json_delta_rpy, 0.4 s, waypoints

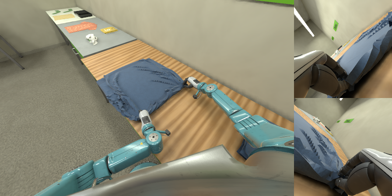R 595 -459 34, 50 7 -87, 86 11 50, 0, tips 16 43 122, 20 57 125, 3 56 124. L 412 -70 33, 49 7 -87, -86 -11 -50, 0, tips 12 -44 122, 21 -55 125, 4 -57 126. Base. Head -15 52. Camera 130 -19 589, 59 -16 -79, -26 -97 0

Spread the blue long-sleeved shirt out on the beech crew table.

{"right": {"position": {"x": 0.2, "y": -0.1, "z": 0.1}, "rotation": {"roll": -0.1, "pitch": 1.5, "yaw": 0.5}, "thumb": {"thumb_x": 2.8, "thumb_y": 24.2, "thumb_z": -12.3}, "index": {"index_x": -0.6, "index_y": -20.0, "index_z": -9.3}, "middle": {"middle_x": 1.1, "middle_y": -8.6, "middle_z": -4.3}}, "left": {"position": {"x": -0.2, "y": -0.3, "z": -0.1}, "rotation": {"roll": -0.1, "pitch": 1.6, "yaw": 0.5}, "thumb": {"thumb_x": 7.0, "thumb_y": -25.8, "thumb_z": -13.1}, "index": {"index_x": -0.9, "index_y": 19.7, "index_z": -9.3}, "middle": {"middle_x": 0.5, "middle_y": 11.3, "middle_z": -5.7}}, "base": {"forward": -0.3, "left": -0.2, "turn_left": 0.0}}
